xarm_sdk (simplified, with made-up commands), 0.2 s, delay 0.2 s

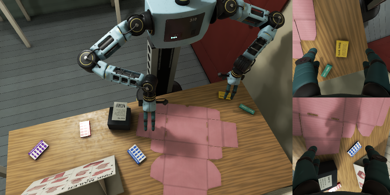R 428 -263 140, 37 -10 -92, 89 -24 39, 112, tips 19 -66 131, 19 66 131, -19 66 131, -19 -66 131. L 341 242 104, 0 0 -100, -93 37 0, 112, tips 19 66 131, 19 -66 131, -19 -66 131, -19 66 131. Base. Camera 854 -403 1140, -48 14 -87, 27 96 0
right.set_servo_cartesian([427.7, -262.8, 139.7, 157.3, 0.0, 74.8])
right.set_gripper_position(850)
right.move_thumb(18.6, -66.0, 131.1)
right.move_index(18.6, 65.8, 131.2)
right.move_middle(-18.6, 65.8, 131.2)
right.move_ring(-18.6, -65.8, 131.2)
left.set_servo_cartesian([341.1, 242.3, 103.6, 179.9, -0.1, -111.9])
left.set_gripper_position(850)
left.move_thumb(18.6, 66.1, 131.1)
left.move_index(18.6, -66.1, 131.0)
left.move_middle(-18.6, -66.1, 131.0)
left.move_ring(-18.6, 66.1, 131.0)
base.move(0.0, 0.0, 0.0)

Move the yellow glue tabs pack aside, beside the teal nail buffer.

right.set_servo_cartesian([424.7, -268.3, 140.9, 156.3, -0.2, 73.2])
right.move_thumb(18.6, -65.8, 131.2)
right.move_index(18.6, 65.7, 131.2)
right.move_middle(-18.6, 65.7, 131.2)
right.move_ring(-18.6, -65.7, 131.2)
left.set_servo_cartesian([340.9, 242.0, 103.3, 180.0, -0.1, -111.9])
base.move(0.0, -0.1, 0.0)
